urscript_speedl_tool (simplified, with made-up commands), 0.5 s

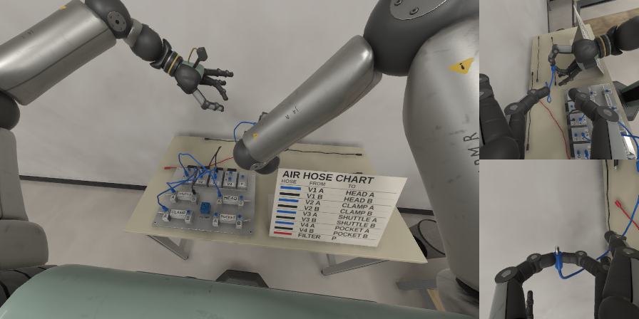R 73 377 495, 3 26 97, -27 93 -24, 5, tips 0 -13 128, 23 78 145, 0 9 130, -23 78 145. L -58 268 475, 75 66 -2, -23 23 -95, 29, tips 0 24 145, 23 -103 129, 0 -22 147, -23 -101 130. Base. Head 6 49. Camera 1553, 0 76 65, 100 0 0

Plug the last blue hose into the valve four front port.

right: speedl(in_tool([0.000, 0.000, 0.000, 0.00, 0.00, 0.00]), a=5)
right: rq_move(255)
right: set_thumb([0.000, 0.000, 0.000])
right: set_index([0.000, 0.000, 0.000])
right: set_middle([0.000, 0.000, 0.000])
right: set_ring([0.000, 0.000, 0.000])
left: speedl(in_tool([-0.018, -0.065, 0.121, -0.30, -0.03, -0.82]), a=5)
left: rq_move(196)
left: set_thumb([0.000, 0.000, 0.000])
left: set_index([0.000, 0.000, 0.000])
left: set_middle([0.000, 0.000, 0.000])
left: set_ring([0.000, 0.000, 0.000])
set_base([0.000, 0.000, 0.000])
set_head([0.00, 0.00])
